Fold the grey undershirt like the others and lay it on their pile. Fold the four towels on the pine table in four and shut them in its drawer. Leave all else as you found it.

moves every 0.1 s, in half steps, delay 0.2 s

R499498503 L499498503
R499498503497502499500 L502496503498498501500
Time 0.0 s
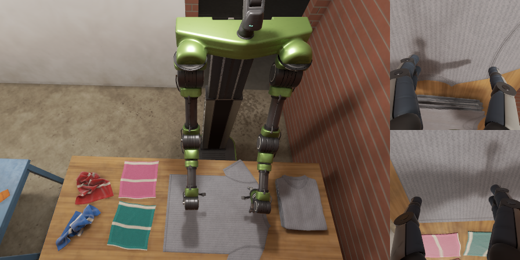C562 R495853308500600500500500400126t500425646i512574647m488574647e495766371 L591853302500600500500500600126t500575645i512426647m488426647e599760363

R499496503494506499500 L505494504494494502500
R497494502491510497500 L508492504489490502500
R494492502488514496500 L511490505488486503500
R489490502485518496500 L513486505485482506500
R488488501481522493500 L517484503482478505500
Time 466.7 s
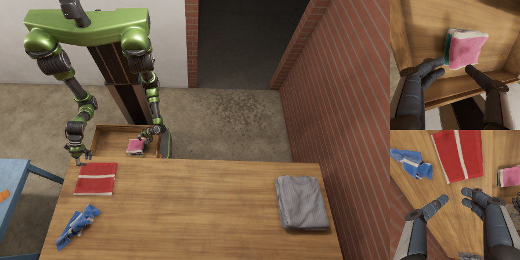C562 R337796351500598479519521596024t500479645i512520646m488520647e320791450 L400875420465594497406465503038t500528646i512473647m488473647e423782491

L502438489497498478500
L502446492498498482500
L500458493497498485500
L499474496
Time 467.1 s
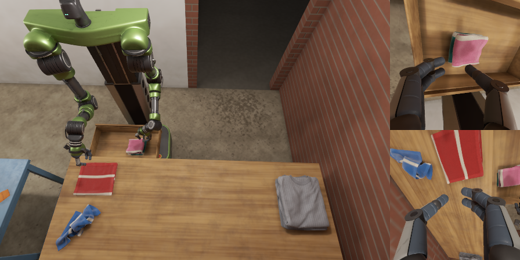C562 R337796351500598479519521596024t500479645i512520646m488520647e320791450 L401865418478597495402478502038t500528646i512473647m488473647e429779499

hold
hold
hold
hold
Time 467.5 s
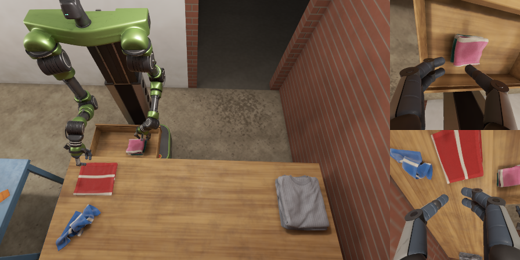C562 R337796351500598479519521596024t500479645i512520646m488520647e320791450 L401860418483598494401483501038t500528646i512473647m488473647e434778501

hold
B499497501
B498489504
B496477508
B494465513
B492454517
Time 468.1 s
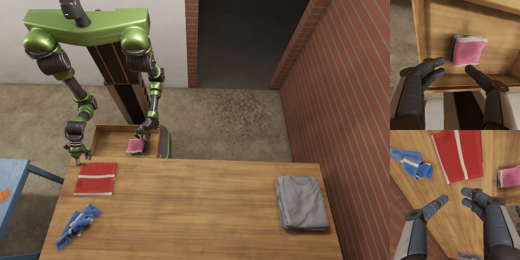C562 R337796351500598479518521596024t500479645i512520646m488520647e318791450 L399861418483598494402483501038t500528646i512473647m488473647e433778501

B491445520
B490439522
B489435524
B489434525
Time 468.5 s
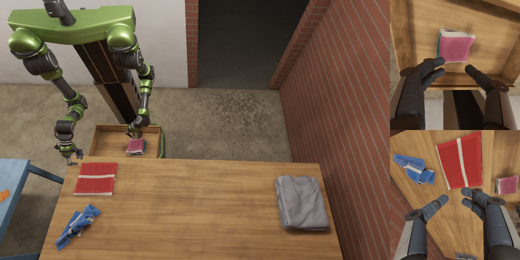C562 R322796352502598479513521597024t500479645i512520646m488520647e302791450 L381860422483598493402483496038t500528646i512473647m488473647e414778506

B490435524
B490439522
B491445520
B492453518
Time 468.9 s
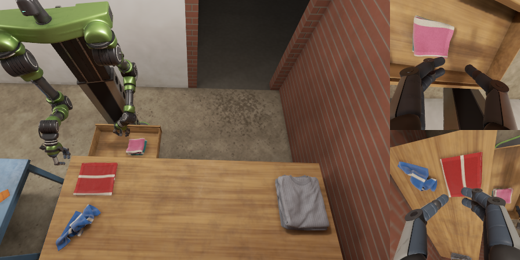C562 R303796352503598479507521598024t500479645i512520646m488520647e276791448 L357860426484598492402483489038t500528646i512473647m488473647e384778512

B494463514
B495475509
B498488504
hold
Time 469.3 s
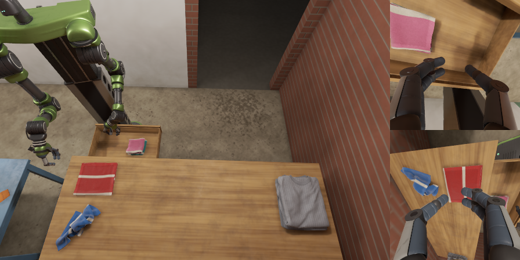C562 R289796351505598479502521598024t500479645i512520646m488520647e258791446 L341860428485598491403483484038t500528646i512473647m488474647e362778516

hold
hold
hold
hold
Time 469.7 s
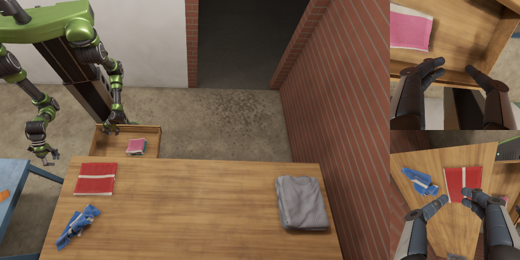C562 R290796351504598479502521598024t500479645i512520646m488520647e255791445 L340860428484598491403483484038t500528646i512473647m488473647e358778516

R497504495502506499500t500498500i500502500m500502500 L496496498t500502500i500498500m500498500
R501510487502512499500t500489500i500511500m500511500 L497494495t500510500i500490500m500490500
R509518477502518499500t500481500i500519500m500519500 L500492490499502498500t500514500i500486500m500486500
R511522471501522497500t500482500i500519500m500519500 L500490486
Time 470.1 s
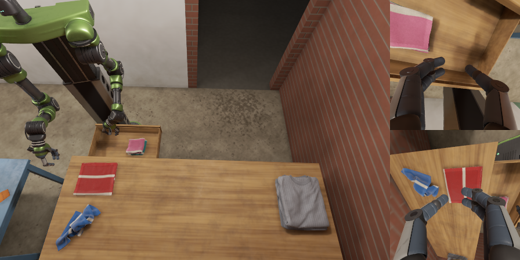C562 R289796351504598479503521598026t500478645i512521646m488521647e255791445 L340860428484598491403483484039t500529646i512472647m488473647e358778516

R514528464502528496500t500488500 L499488481498504497500
R514532459504534495500i500506500m500506500 L494486477
R516538456504538495500 L494484473498504497500
R517540454504542495500 L491482470498504497500m500499500
